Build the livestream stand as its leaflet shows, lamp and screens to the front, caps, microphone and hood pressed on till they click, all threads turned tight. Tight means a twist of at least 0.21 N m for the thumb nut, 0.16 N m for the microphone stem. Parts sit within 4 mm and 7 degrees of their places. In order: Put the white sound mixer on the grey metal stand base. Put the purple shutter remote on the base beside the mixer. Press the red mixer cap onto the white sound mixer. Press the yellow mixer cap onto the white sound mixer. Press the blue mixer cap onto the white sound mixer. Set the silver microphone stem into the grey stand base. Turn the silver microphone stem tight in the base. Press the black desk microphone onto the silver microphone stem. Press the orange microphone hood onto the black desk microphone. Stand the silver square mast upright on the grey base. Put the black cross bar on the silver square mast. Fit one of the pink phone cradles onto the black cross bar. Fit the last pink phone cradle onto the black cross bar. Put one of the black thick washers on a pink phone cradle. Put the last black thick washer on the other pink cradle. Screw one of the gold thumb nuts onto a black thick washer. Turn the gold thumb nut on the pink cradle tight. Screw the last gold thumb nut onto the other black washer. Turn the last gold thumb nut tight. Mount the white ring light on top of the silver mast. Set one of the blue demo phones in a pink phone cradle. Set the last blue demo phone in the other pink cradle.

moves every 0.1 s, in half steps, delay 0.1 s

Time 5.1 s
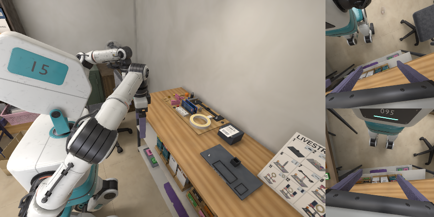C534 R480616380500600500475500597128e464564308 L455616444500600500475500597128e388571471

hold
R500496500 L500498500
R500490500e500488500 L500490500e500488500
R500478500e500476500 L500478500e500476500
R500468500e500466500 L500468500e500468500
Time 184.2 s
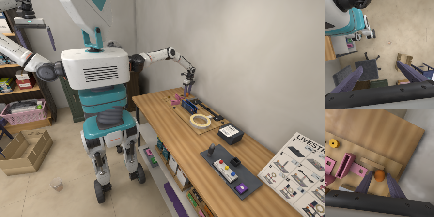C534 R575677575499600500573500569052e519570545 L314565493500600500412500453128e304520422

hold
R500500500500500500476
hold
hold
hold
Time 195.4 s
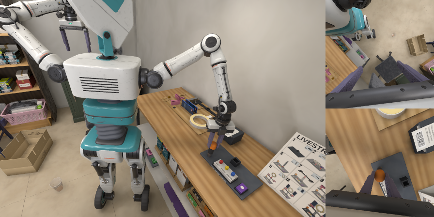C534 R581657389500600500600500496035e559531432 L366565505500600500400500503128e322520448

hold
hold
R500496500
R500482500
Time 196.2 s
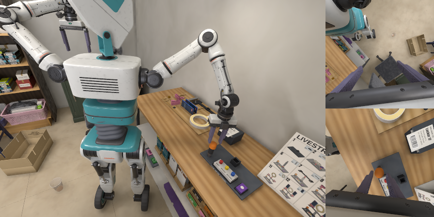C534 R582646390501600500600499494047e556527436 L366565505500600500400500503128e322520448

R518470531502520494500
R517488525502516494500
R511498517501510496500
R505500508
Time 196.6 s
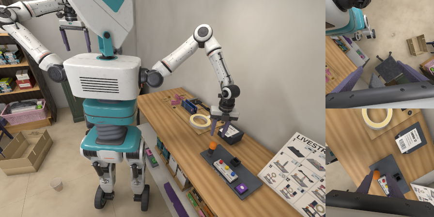C534 R585640395505600500598495482047e551524443 L366566505500600500400500503128e322520448

hold
hold
hold
B500500506
B500500517
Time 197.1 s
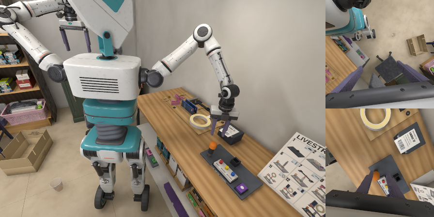C534 R585640396506600500598495481047e551523444 L366565505500600500400500503128e322520448

B500500532
R499500502 L498500499 B500500545
R500500503 B500500555
R500500503 L498500499 B500500563
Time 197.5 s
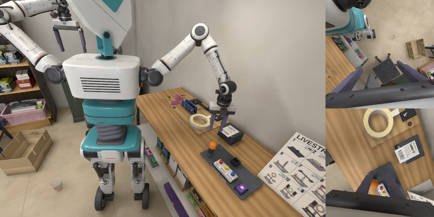C534 R587640410506600501599495490047e548523454 L359565498500600500400500494128e319520438

B500500569
B500500571
B500500570
B500500565
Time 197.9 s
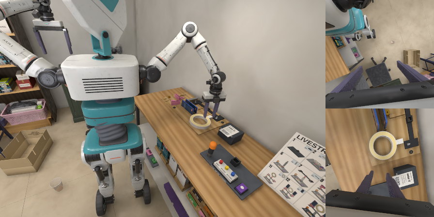C534 R585640442505600502599495511047e538523477 L343565481500600500404500474128e318520413

B500500558
B500500549
B500500538
B500500524
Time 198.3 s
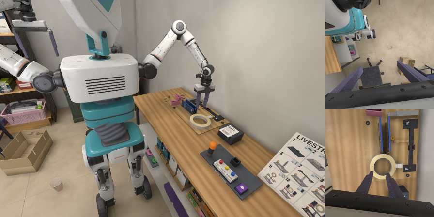C534 R578640469505600503596495529047e525523495 L333565463500600500410500456128e320520392

R501500497 L501500502 B500500510
hold
L501500502
hold
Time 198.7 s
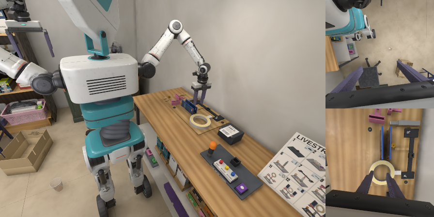C534 R575640475505600503594494533047e521523499 L332565459500600500412500452128e322520387

hold
hold
R499504512502506499500
R500508527503514496497
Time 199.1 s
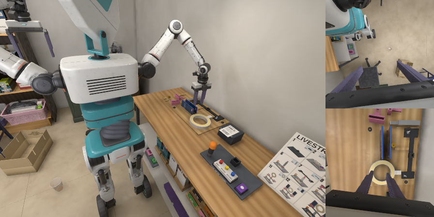C534 R575640476505600503594494532047e522523499 L332565459500600500412500453128e322520388

R501510542505524493500
R502512553507530492500
R503514559510534493500
R502516562510534493500
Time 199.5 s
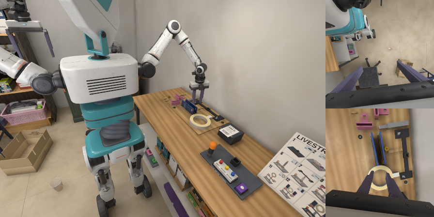C534 R576643486511599506598489513044e519524502 L332566459500600500412500453128e322520388

R500516563510534493500
R501514564512534492500
R502514562513534494500
R502516562513534494497
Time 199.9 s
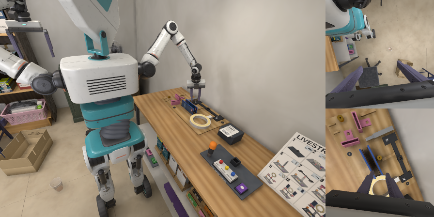C534 R576646500518598510597483485044e514525507 L332565459500600500412500453128e322520388

R503516564514534493500
R501514564515534495500
R502514562515534495500
R502514562515532495500
